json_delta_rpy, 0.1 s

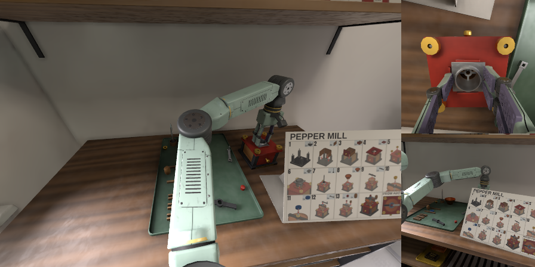R 763 -254 116, 0 0 -100, -28 96 0, 49. Base. Camera 244 5 495, 82 5 -57, 6 -100 0

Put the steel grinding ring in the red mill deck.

{"arm": {"grip": 0.47}}
